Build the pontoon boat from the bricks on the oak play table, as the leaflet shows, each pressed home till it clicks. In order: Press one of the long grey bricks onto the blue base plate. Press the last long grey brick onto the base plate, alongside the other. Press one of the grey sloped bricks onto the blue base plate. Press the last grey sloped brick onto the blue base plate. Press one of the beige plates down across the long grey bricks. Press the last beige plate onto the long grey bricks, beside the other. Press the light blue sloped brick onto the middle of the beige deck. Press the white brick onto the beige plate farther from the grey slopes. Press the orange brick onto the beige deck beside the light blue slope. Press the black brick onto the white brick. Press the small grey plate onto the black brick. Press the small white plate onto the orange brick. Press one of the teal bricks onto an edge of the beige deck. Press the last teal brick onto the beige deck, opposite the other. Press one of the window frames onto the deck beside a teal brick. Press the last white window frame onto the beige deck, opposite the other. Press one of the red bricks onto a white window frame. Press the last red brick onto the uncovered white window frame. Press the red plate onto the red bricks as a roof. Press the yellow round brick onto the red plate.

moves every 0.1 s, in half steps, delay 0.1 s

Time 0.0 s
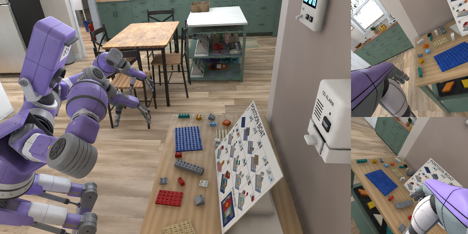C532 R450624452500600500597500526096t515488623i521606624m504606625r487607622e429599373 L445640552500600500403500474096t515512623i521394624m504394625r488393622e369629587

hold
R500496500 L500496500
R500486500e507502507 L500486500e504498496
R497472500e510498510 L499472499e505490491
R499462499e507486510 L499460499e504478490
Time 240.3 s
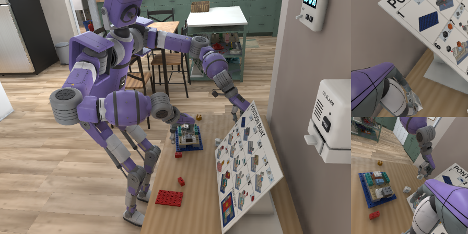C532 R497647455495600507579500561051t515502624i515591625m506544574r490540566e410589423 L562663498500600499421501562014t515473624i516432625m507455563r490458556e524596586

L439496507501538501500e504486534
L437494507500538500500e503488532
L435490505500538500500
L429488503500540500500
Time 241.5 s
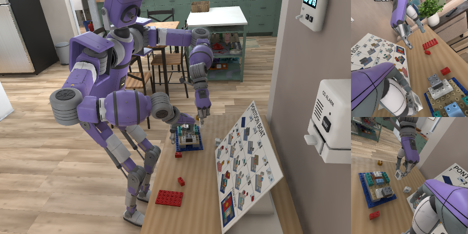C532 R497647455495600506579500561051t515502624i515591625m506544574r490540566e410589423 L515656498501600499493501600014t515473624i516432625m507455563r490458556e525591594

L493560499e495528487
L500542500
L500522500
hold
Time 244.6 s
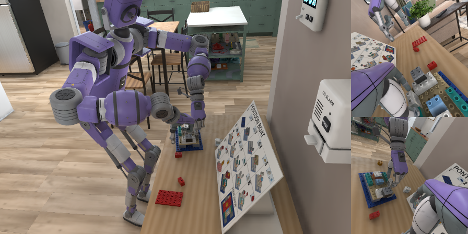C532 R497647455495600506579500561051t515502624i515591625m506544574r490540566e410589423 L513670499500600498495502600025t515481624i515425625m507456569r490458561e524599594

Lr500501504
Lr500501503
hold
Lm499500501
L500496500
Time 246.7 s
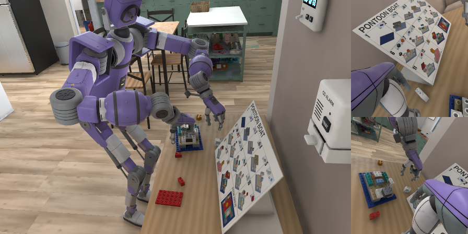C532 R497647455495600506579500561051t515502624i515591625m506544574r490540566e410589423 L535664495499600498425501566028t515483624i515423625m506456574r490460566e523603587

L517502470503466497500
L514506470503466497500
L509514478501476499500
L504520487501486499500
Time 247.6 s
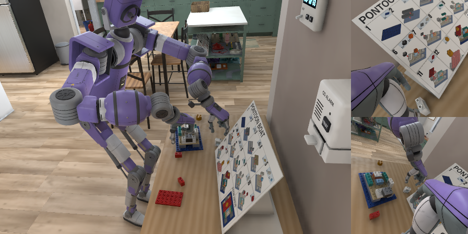C532 R497647455495600506579500561051t515502624i515591625m506544574r490540566e410589423 L539668489501600500411501545028t515483624i515423625m506456574r490460566e520607575

L499528499
L499538499e494512495
L499540499
L500534500
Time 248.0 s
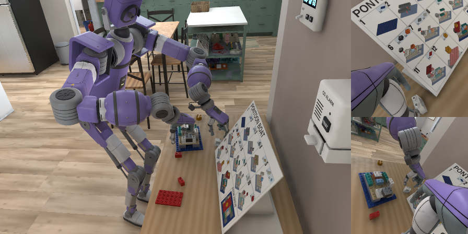C532 R497647455495600506579500561051t515502624i515591625m506544574r490540566e410589423 L538674489500600499411500545028t515483624i515423625m506456574r490460566e518610574

L499526499501500501500
L499514499
L500504500
hold
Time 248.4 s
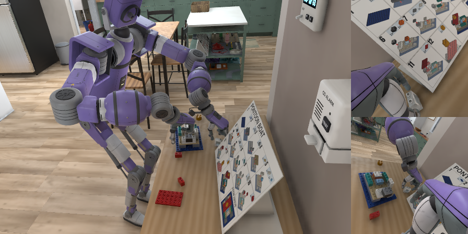C532 R497647455495600506579500561051t515502624i515591625m506544574r490540566e410589423 L538678489499600500411499545028t515483624i515423625m506456574r490460566e517611574

Lt500497500i500502500
Lt500495500i500504500
Lt500495500i500504500
Lt500496500i500504500
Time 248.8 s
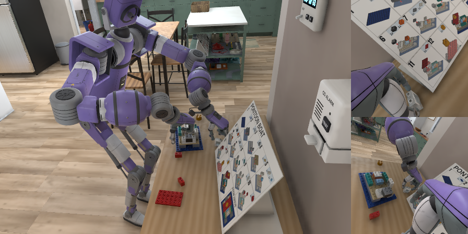C532 R497647455495600506579500561051t515502624i515591625m506544574r490540566e410589423 L538678489499600500411499545023t515479624i516426625m506456574r490460566e517611574

Lt500496500i499504500
Li499504500
Lt500496500i500505500
Lt500496500i500505500
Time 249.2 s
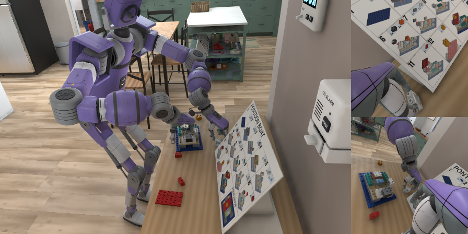C532 R497647455495600506579500561051t515502624i515591625m506544574r490540566e410589423 L538678489500600500411500545016t515475624i515430626m506457574r490460566e517611574

Lt500499500i500502500
Lt500495499i500506499m500500499
Lt501488497i502512497m501500497r500500497
Lt501483495i502517495
Lm500500497r500500497
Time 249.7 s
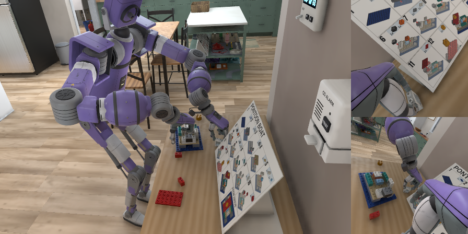C532 R497647455495600506579500561051t515502624i515591625m506544574r490540566e410589423 L538678489500600500411500545014t515473624i515432625m507457572r490460563e517611574

Lt501483496i502517495m500500497r500500497
Lm500500497
Lm500500497r500500497
hold
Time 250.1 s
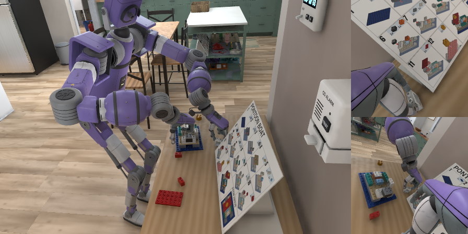C532 R497647455495600506579500561051t515502624i515591625m506544574r490540566e410589423 L538678489500600500411500545014t515473624i515432625m507456568r490460560e517611574

L500498500m500500497r500499497
L500482500
L500464503500502500500m500500497r500499498
L501454523500512500500
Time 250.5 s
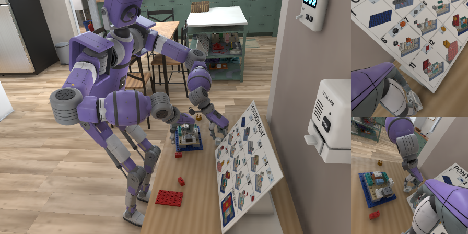C532 R497647455495600507579500561051t515502624i515591625m506544574r490540566e410589423 L538673489500600500412500547014t515473624i515432625m507456564r490459557e518610575

L500456541501524499500
L493460548501532499500m500499499r500499499e521462569
L482462543501538501500
L467458530500538503500
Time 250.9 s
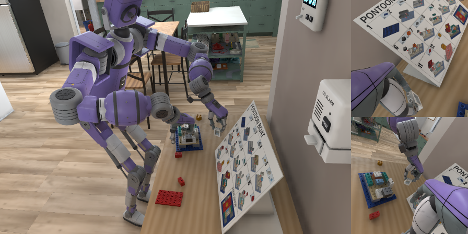C532 R497647455495600507579500561051t515502624i515591625m506544574r490540566e410589423 L537666498501600501423500564014t515473624i515432625m507456563r490458556e522603588

L455450519499538504500
L447444508497538506500
L441442502497538506500
L435450497497536506500e506468511
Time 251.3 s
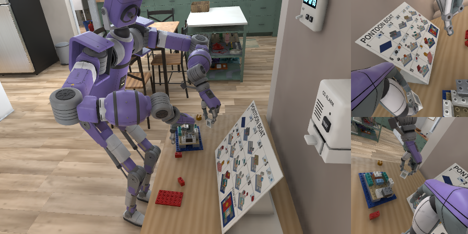C532 R497647455495600507579500561051t515502624i515591625m506544574r490540566e410589423 L526654500498600499443500582014t515473624i515432625m507455563r490457556e524596595

L432460494499536504500e506470505
L428472493500538503500e504480498
L428488493500538500500e502490491
L425504490500536500500
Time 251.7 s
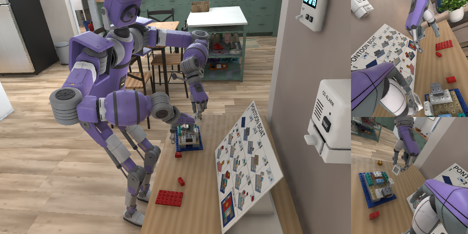C532 R497647455495600506579500561051t515502624i515591625m506544574r490540566e410589423 L509648499497600499471500596014t515473624i515432625m507455563r490457556e525592595

L422516490501536499500
L422534490501536496500
L429550491501534496500
L453564495501522499500
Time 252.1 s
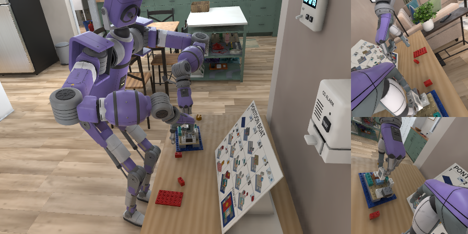C532 R497647455495600506579500561051t515502624i515591625m506544574r490540566e410589423 L495655497500600501493499600014t515473624i515432625m507455563r490457556e524596590

L480568498e491538492
L497560500499502501500e491530498
L500538500
L500520500
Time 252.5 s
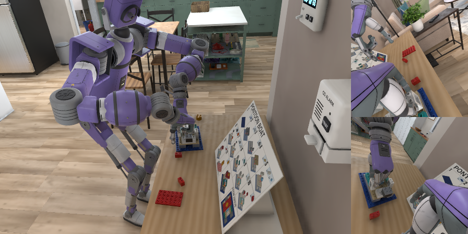C532 R497647455495600506579500561051t515502624i515591625m506544574r490540566e410589423 L492666497499600500498500600014t515473624i515432625m507455563r490457556e523603588

hold
hold
hold
L504502504501498499500
L507504507
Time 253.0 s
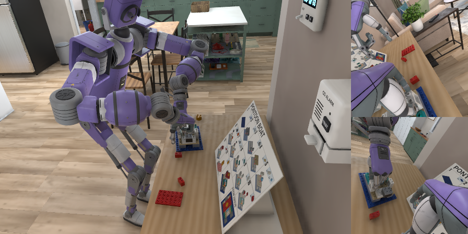C532 R497647455495600506579500561051t515502624i515591625m506544574r490540566e410589423 L493667497500600501497499600014t515473624i515432625m507455563r490457556e522603589

hold
L501504501
L500504500
L500506500
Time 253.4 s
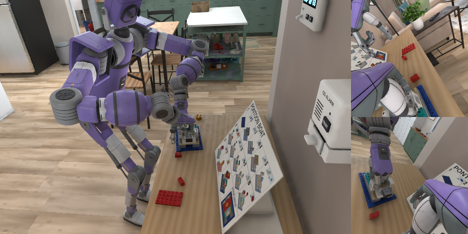C532 R497647455495600506579500561051t515502624i515591625m506544574r490540566e410589423 L493668498500600501497499600014t515473624i515432625m507455563r490457556e522604589

L500506500
L500508500
L500508500
L500510500
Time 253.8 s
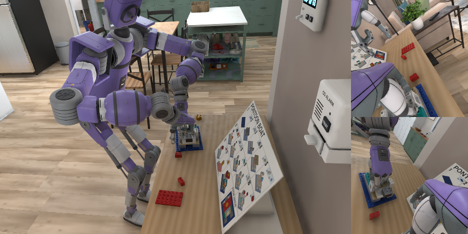C532 R497647455495600506579500561051t515502624i515591625m506544574r490540566e410589423 L493670498500600501497499600014t515473624i515432625m507455563r490457556e522604589

L500514500
L499514501
L499510501
hold
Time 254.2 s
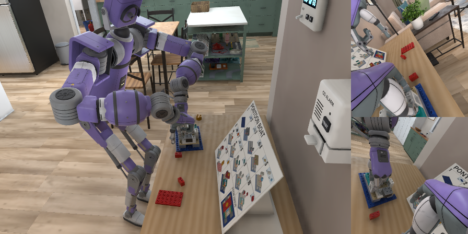C532 R497647455495600506579500561051t515502624i515591625m506544574r490540566e410589423 L493671498500600500497500600014t515474624i515433625m507455563r490457556e522605589

hold
L501504501
L501500501t501487497i502512497
Lt500496499i501504499
Lt500501500i500499500
Lt500501500
Lt500502500i500499500
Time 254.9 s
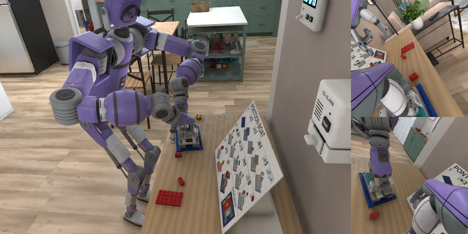C532 R497647455495600506579500561051t515502624i515591625m506544574r490540566e410589423 L493670498500600501497499600017t515475624i515430625m507455563r490457556e522605589

Lt500502500i500498500
Lt500506500i500495500m500500502r500501502
Lt500506500i500494500m500501506r500501505
Li500497500r500502506
Lm500500506r500501506
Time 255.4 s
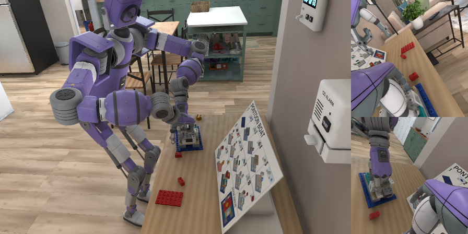C532 R497647455495600506579500561051t515502624i515591625m506544574r490540566e410589423 L493671498500600501497499600025t515481624i515425625m507456567r490459559e522605589

Lm500500506r500501505
hold
Lr500500502
hold
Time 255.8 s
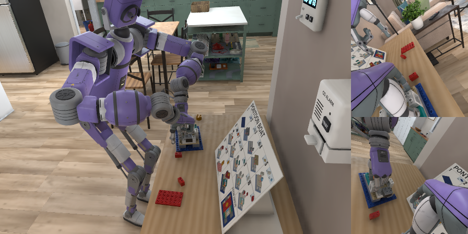C532 R497647455495600506579500561051t515502624i515591625m506544574r490540566e410589423 L493671498500600501497499600026t515482624i515425625m507457574r490460566e522605589

hold
R499516510496506499500t500508500i500494500 L500480500
R496532519493514496500t500514500i500488500 L503458503
R497538521494520495500i500488500 L522438512
R499540518496522496500t500506500i500495500 L541428524500498497500e515438533
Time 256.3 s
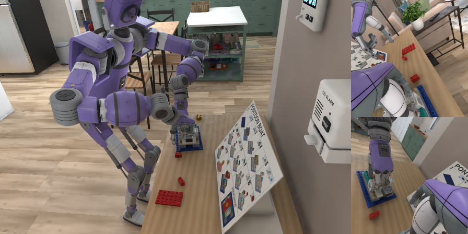C532 R497651457497600503583501556036t515512624i515582625m506544574r490540566e409590423 L494665498500600501497499600026t515482624i515425625m507456574r490460566e523600591

R502542515496522496500t500500501i500499500 L561426534501496496500
R503544511497522497500i500498500 L572432542501496496500
R505540510497520497500t501506499i501491499m500500499r500500499 L580442546500494497500
R503538508499520499500t500501500i500499500m499500500r500500501 L584446548500492497500
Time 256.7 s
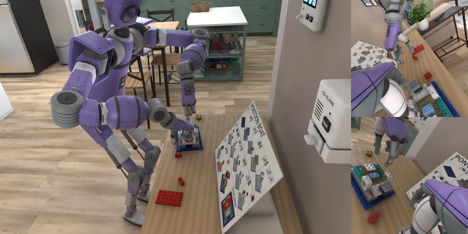C532 R497660460499600501591500541032t515514625i515578625m506544574r490540566e409593424 L507650506503600501494499600026t515482624i515425625m507456574r490460566e525587603

R502532510499522499500t500504500i500497500m499500500r500500501 L588454549500490497500
R499528513497522500500t500499500i500504500m500500501 L590460550500490497500
R495524517497520500500i500502500 L590460553501488499500e485468549
R489518520500520500500t500499500 L589458557500486500500e483470545
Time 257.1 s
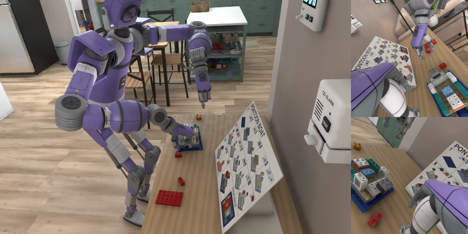C532 R498667462500600500596500527028t515517624i515576625m506544574r490540566e410597425 L526640516505600501487500599026t515482624i515425625m507456574r490460566e522581615

R485512525500522500500 L587454559500486500500
R480510531500522500500 L583452560500486503500
R477508536500522500500 L579450559500488503500
R476508535500522500500 L576452556499488504500
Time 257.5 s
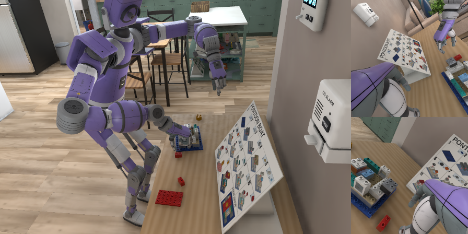C532 R494670468500600500599500512029t515516624i515577625m506544575r490540566e410601426 L544630529503600501477500597026t515482624i515425625m507456574r490460566e518577624

R483512528500518500500 L563458547500490503500
R489520517500510500500 L548468536500492503500
R495516509500504500500 L526484519
R499506501 L507496507500498500500
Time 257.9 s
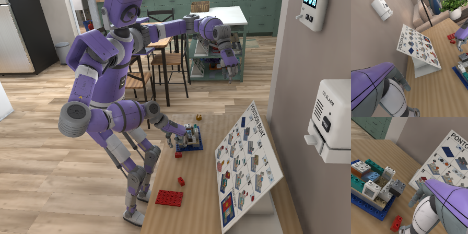C532 R491672473500600500600500501029t515516624i515577625m506544575r490540566e410604427 L556622538501600500471500596026t515482624i515425625m507456574r490460566e517576627

L500500500
hold
hold
hold
R499514499
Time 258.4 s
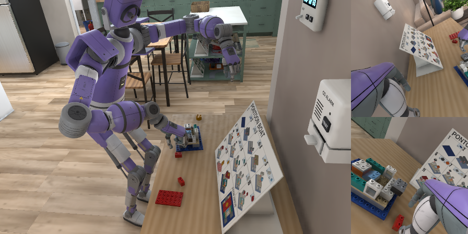C532 R491673473500600500600500501029t515516624i515577625m506544575r490540566e410604427 L557622538501600500470500596026t515482624i515425625m507456574r490460566e517575627

R499528499501500501500e504504501
R499538499
R501540499
R499538499
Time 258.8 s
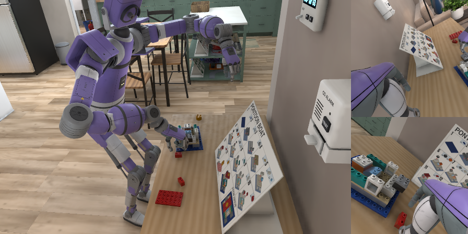C532 R491679473499600501600501501029t515516624i515577625m506544575r490540566e411607428 L557622538501600500470500596026t515482624i515425625m507456574r490460566e517575627

R500528500
R500514500
hold
hold
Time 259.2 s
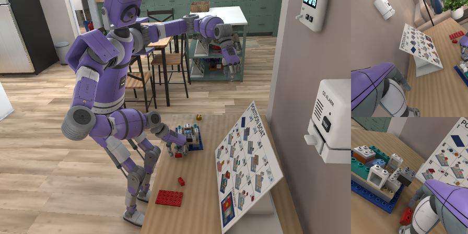C532 R491684473499600500600501501029t515516624i515577625m506544575r490540566e411608428 L557622538501600500470500596026t515482624i515425625m507456574r490460566e517575627

Rt500505500i500496500
hold
Rt500505500i500496500
Rt500504500i500496500
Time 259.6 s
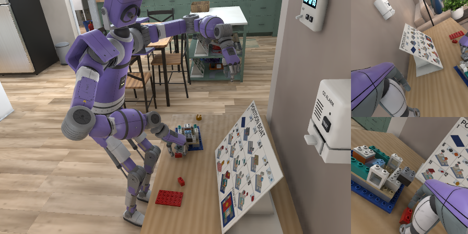C532 R491683473499600500600501501022t515522624i515573625m506544575r490540566e411608428 L557622538501600500470500596026t515482624i515425625m507456574r490460566e517575627

Rt500504500i500496500
Rt500504500i500496500
Rt500504500i500496500
Rt500504500i500496500
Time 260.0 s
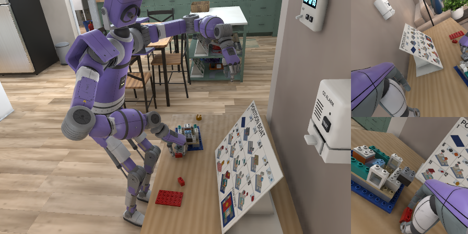C532 R491683473499600500600501501016t515525625i515569625m506544575r490540566e411608428 L557622538501600500470500596026t515482624i515425625m507456574r490460566e517575627

Rt500503499m500500499r500500499
R500502500t501510498i501491498m500500497r500500497
Rt501516496i502485496
Rt501516495i502484495m500500497r500500497
Rt501518495i502483495m500500497r500500497
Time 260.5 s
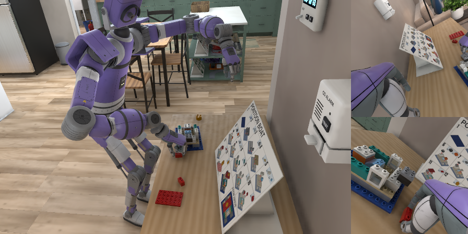C532 R491684473500600500600500501014t515527624i516568625m506544571r490540563e411608428 L557622538501600500470500596026t515482624i515425625m507456574r490460566e517575627

R500500500m500500497r500500497
Rm500500497r500500497
Rm500500497r500501497
hold
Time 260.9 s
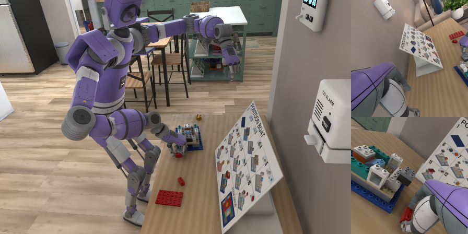C532 R491684473499600500600501501014t515527624i515568625m506544567r490540559e411608428 L557622538501600500470500596026t515482624i515425625m507456574r490460566e517575627

R500490500m500500497r500501498
R500472500
R505454494500496500500
R514442485497488500500m500501498r500501499
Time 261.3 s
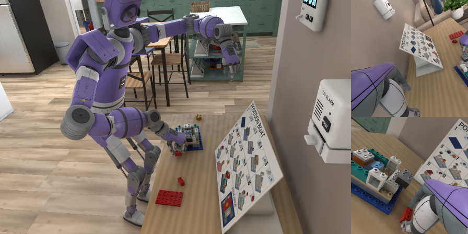C532 R491678473500600500600500502014t515527624i515568625m506544564r490541557e411606427 L557622538501600500470500596026t515482624i515425625m507456574r490460566e517575627

R519442477496480499500
R522450474496476499500
R522456474494476500500
R519460479496476499500
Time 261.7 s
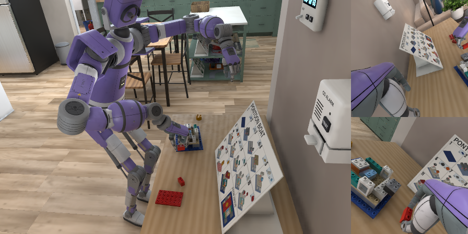C532 R495667467500600497598500518014t515527624i515568625m506545563r490542556e410599425 L557622538501600500470500596026t515482624i515425625m507456574r490460566e517575627

R511462485496474499500
R500464494497472500500
R489464509497470500500
R478464521499468499500
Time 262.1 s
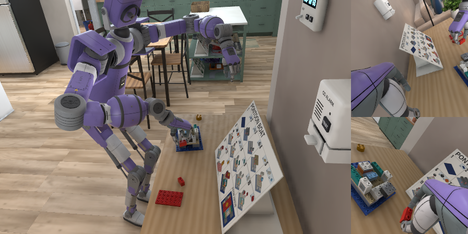C532 R496659466502600494593500537014t515527624i515568625m506545563r490542556e409594424 L557622538501600500470500596026t515482624i515425625m507456574r490460566e517575627

R474468531499464499500
R476474538500462500500
R486482539501462501500e513490498
R500490538501464501500e528496499
